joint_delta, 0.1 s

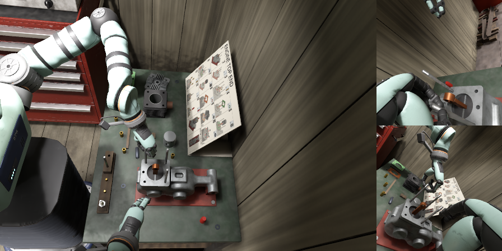R joints 65 76 -23 112 135 -82 7, 474 -185 1082, 7 20 -98, 37 91 21, 81, tips 13 -10 103, 18 89 104, 3 90 105. L joints 110 62 -81 118 96 -63 65, 488 34 1017, 3 -3 -100, -74 67 -4, 0, tips 15 -30 90, 16 -45 92, 6 -37 57. Torso joints 189. Base. Camera 512 -331 1797, 12 51 -85, 99 -2 13

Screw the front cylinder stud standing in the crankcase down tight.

Rt500500500 L457506538461597545255500t502486492i503514490m500500498 B500500500
